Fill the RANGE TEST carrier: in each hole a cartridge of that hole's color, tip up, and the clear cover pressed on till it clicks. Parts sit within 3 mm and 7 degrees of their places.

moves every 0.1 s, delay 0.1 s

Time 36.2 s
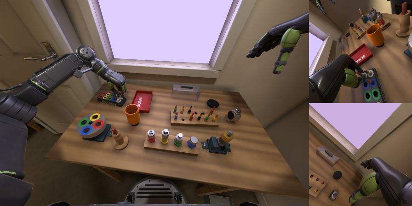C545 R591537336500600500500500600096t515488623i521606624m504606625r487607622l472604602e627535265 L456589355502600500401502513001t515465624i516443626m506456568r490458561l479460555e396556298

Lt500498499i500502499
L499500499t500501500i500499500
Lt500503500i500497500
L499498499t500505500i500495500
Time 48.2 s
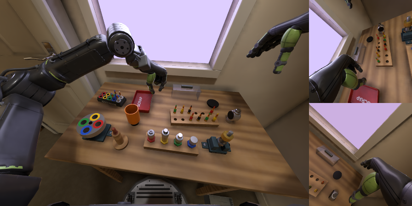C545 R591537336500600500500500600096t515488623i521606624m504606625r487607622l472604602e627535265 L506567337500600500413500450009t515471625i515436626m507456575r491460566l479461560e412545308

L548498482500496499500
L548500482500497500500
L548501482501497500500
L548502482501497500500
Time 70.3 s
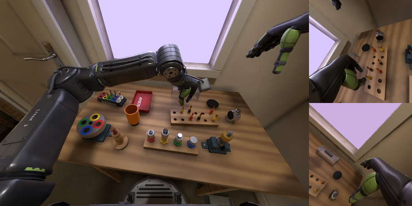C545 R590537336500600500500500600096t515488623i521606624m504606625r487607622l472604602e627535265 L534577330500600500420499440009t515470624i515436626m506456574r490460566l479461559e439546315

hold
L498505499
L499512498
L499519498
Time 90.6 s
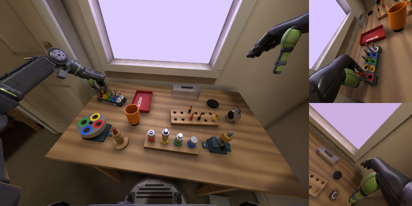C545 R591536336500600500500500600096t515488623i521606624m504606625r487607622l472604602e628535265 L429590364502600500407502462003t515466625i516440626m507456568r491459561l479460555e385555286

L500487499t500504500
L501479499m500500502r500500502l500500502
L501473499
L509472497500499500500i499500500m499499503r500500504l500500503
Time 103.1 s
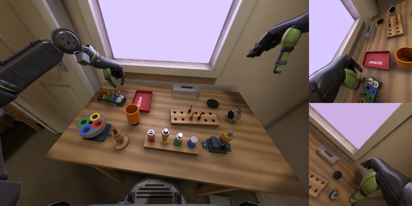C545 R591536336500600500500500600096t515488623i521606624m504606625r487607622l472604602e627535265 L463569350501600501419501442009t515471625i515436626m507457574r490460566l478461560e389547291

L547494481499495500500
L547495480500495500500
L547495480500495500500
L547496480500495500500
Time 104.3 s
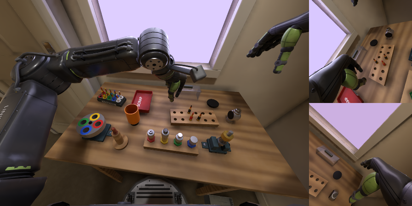C545 R590536336500600500500500600096t515488623i521606624m504606625r487607622l472604602e627535265 L524568326500600500434500425009t515471625i515436626m507457574r490460566l478461560e428535312

L539509483500496500500
L531512486500497500500
L520513490500497500500
L510512494
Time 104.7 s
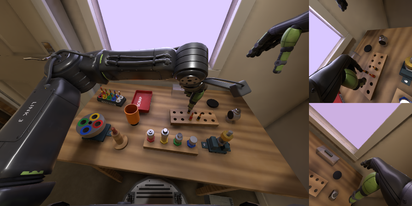C545 R590536336500600500500500600096t515488623i521606624m504606625r487607622l472604602e627535266 L540574320499600500439499421009t515471625i515436626m507457574r490460566l478461560e449534313

L503509498500500499500
hold
hold
hold
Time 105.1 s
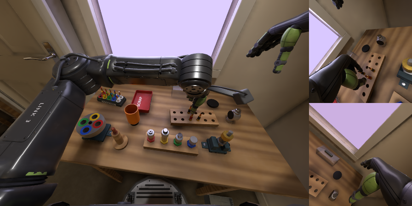C545 R590536336500600500500500600096t515488623i521606624m504606625r487607622l472604602e627535266 L541577319500600500439500421009t515471625i515436626m507457574r490460566l478461560e450536314

hold
hold
L499499499
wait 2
L499503499
L499509499
L499517499
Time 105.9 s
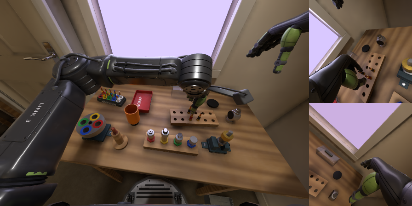C545 R590536336500600500500500600096t515488623i521606624m504606625r487607622l472604602e627535266 L541577319500600500439500421009t515471625i515436626m507457574r490460566l478461560e450536314

L499524499
L499523499
L499516499
L499510499t500495500i501507500
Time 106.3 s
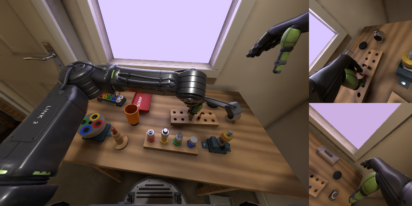C545 R590536336500600500500500600096t515488623i521606624m504606625r487607622l472604602e627535265 L541587319500600500439499421009t515471625i515436626m507457574r490460566l478461560e450543315

L499504499
L499501499t500495500i501507500
Lt500495500i501507500
Lt500499500i500503499
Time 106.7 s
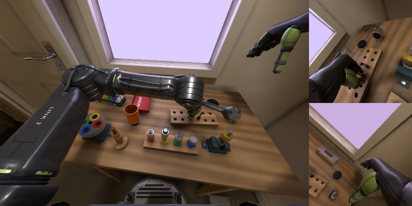C545 R590536336500600500500500600096t515488623i521606624m504606625r487607622l472604602e627535266 L542589319500600500439500421002t515466625i516442626m507457574r490460566l478461560e450543315

Lt500496498i500507497m500500499r500500499l500500499
Lm500500497r500500497l501500497
L499495499t501494498i501504497
L499487499t501495499m500500497r500500497
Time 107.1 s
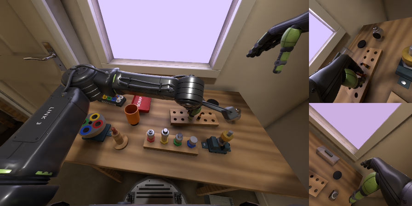C545 R590536336500600500500500600096t515488623i521606624m504606625r487607622l472604602e627535266 L541589319500600500439500421001t515467624i516444626m507457573r490460565l478461559e450543315

L499478499i501504499m500500497r500499498l500499498
L499469499
L495467500500499500500
L488471503500497500500
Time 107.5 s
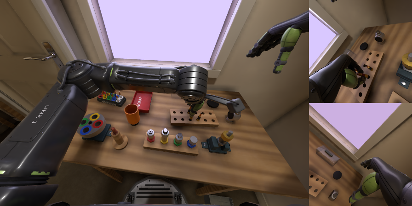C545 R590536336500600500500500600096t515488623i521606624m504606625r487607622l472604602e627535265 L541581319500600500439500421001t515466624i516443626m507457569r490459562l479460556e450539314

L477477507500493500500e482486498
L463481511500489500500e473487497
L453485514500486500500e465490496
L449488516501485500500
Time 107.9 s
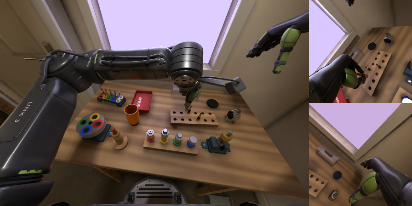C545 R590537336500600500500500600096t515488623i521606624m504606625r487607622l472604602e627535265 L532571322500600500447500415001t515466624i516443626m507457569r490459561l479460556e442533313

L449490516501485500500
L449493515500486501500
L449494516500486501500
L448495516500485500500
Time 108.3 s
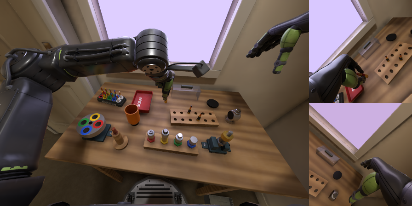C545 R590537336500600500500500600096t515488623i521606624m504606625r487607622l472604602e627535265 L507567331500600500470500405001t515466624i516443626m507457569r490459561l479460556e421533309

L448496516501484500500e464499485
L447498516501485501500
L448498516500485501500
L448499516500485500500
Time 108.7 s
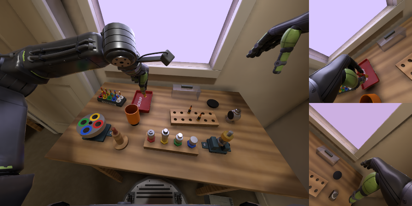C545 R590536336500600500500500600096t515488623i521606624m504606625r487607622l472604602e627535265 L484565338500600501493501400001t515466624i516443626m507457569r490459561l479460556e406534302

L448500516500485500500
L448501516500485501500
L448502516501485501500e476503481
L448503516501485500500
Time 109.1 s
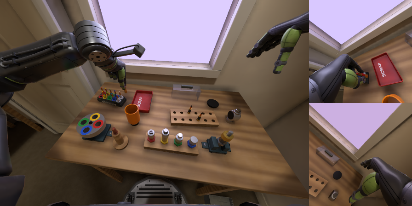C545 R591536336500600500500500600096t515488623i521606624m504606625r487607622l472604602e627535265 L465566345500600501513501401001t515466624i516443626m507457569r490459561l479460556e397536296

L448505515501485500500
L448508515501485501500
L451510515500485501500
L456513514500486500500
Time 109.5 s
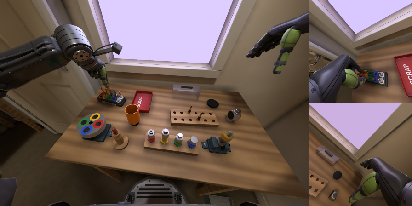C545 R591537336500600500500500600096t515488623i521606624m504606625r487607622l472604602e628535265 L440569353499600502538502407001t515466624i516443626m507457569r490459561l479460556e386541287

L466517510501490500500
L480521505501494501500
L491520502e496506496
L498517500e497504497
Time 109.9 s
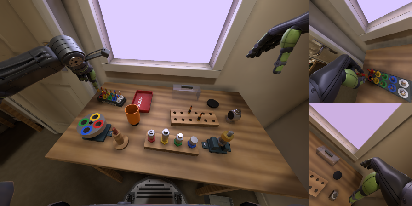C545 R591537336500600500500500600096t515488623i521606624m504606625r487607622l472604602e628535265 L427576357499600502549502413001t515466624i516443626m507457569r490459561l479460556e384544284

L500511499
hold
L500500499
hold
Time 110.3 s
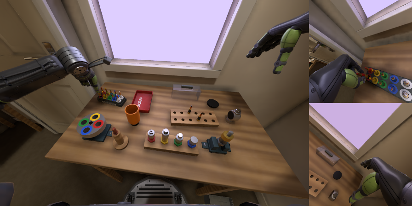C545 R591537336500600500500500600096t515488623i521606624m504606625r487607622l472604602e628535265 L427582358498600502550503413001t515466624i516443626m507457569r490459561l479460556e383546284

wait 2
L501500498
L503501497
L503501497
L501501498
L500502499
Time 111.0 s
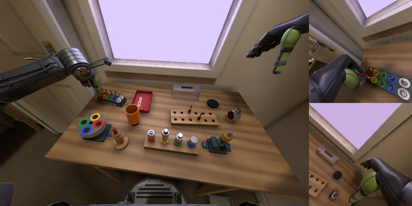C545 R591537336500600500500500600096t515488623i521606624m504606625r487607622l472604602e628535265 L428583357498600502550503413001t515466624i516443626m507457569r490459561l479460556e383546284

L499503500
L498503500500500499500
L498503500498500499500
L500498499500500501500
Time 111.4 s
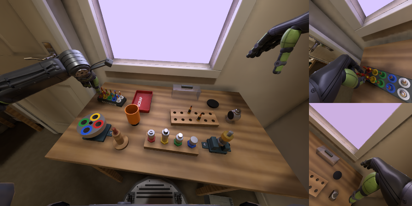C545 R591537336500600500500500600096t515488623i521606624m504606625r487607622l472604602e627535265 L427584357499600502550502413001t515466624i516443626m507457569r490459561l479460556e383546284

hold
L501498499501500500500
hold
hold
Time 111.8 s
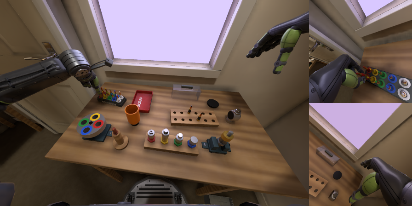C545 R591537336500600500500500600096t515488623i521606624m504606625r487607622l472604602e627535265 L428584357498600502550503413001t515466624i516443626m507457569r490459561l479460556e383546284

L499498499
L498495500
L498494500
hold
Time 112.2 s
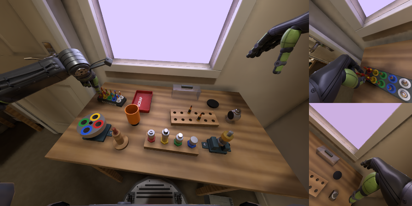C545 R591537336500600500500500600096t515488623i521606624m504606625r487607622l472604602e628535265 L427583357498600502550503413001t515466624i516443626m507457569r490459561l479460556e383546284

hold
L500498499
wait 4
L499500499
L499501499
L499502499
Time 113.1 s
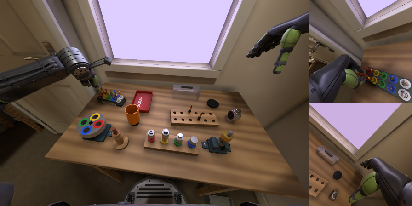C545 R591537336500600500500500600096t515488623i521606624m504606625r487607622l472604602e627535265 L427582357498600502550503413001t515466624i516443626m507457569r490459561l479460556e383546284

L499502499
L499502499
L499503499
L500504499
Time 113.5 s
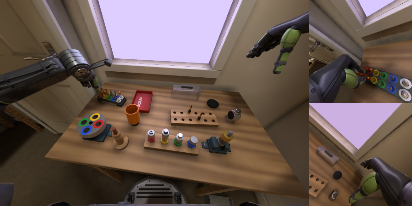C545 R591537336500600500500500600096t515488623i521606624m504606625r487607622l472604602e628535265 L427584358498600502550503413001t515466624i516443626m507457569r490459561l479460556e383546284

L500504499
L500504499
L499504499
L499504499
